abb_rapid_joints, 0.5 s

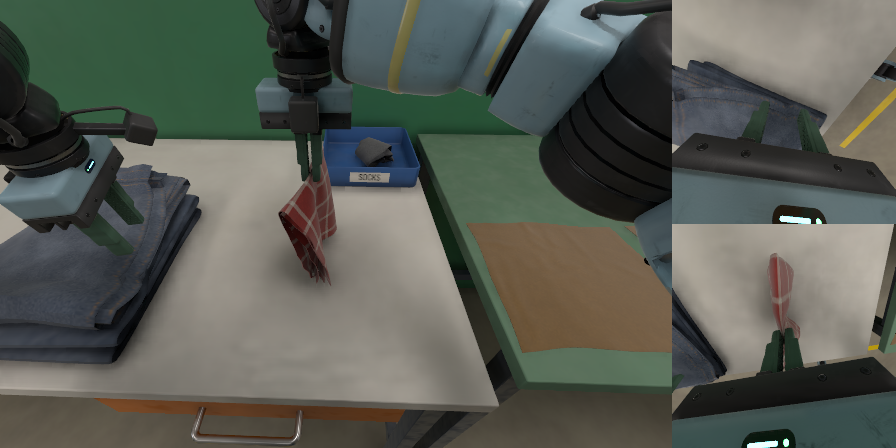R joints 142 -4 -91 52 -73 100 57, 577 37 1015, -1 0 -100, -1 -100 0, 5. L joints 135 57 -81 114 -84 100 -23, 488 278 979, 17 1 -99, -97 -16 -17, 40. Torso joints 321. Base. Head 0 42. Camera 225 0 1229, 74 0 -67, 0 -100 0
T_ROB_R: MoveAbsJ [142.0,-3.8,-91.2,51.7,-72.6,99.9,57.2], vmax, fine, tool0;
T_ROB_R: g_MoveTo 5.0;
T_ROB_L: MoveAbsJ [134.8,57.3,-81.3,114.4,-84.5,99.7,-23.2], vmax, fine, tool0;
T_ROB_L: g_MoveTo 40.4;
Set_torso [321.4];
Set_base [0.0,0.0,0.0];
Set_head [0.0,42.0];

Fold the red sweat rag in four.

T_ROB_R: MoveAbsJ [143.9,-1.7,-91.1,52.8,-71.3,101.3,56.5], vmax, fine, tool0;
T_ROB_R: g_MoveTo 4.8;
T_ROB_L: MoveAbsJ [134.9,57.3,-81.3,114.4,-84.5,99.7,-23.1], vmax, fine, tool0;
Set_base [0.0,-0.1,0.0];
Set_head [-0.1,42.0];
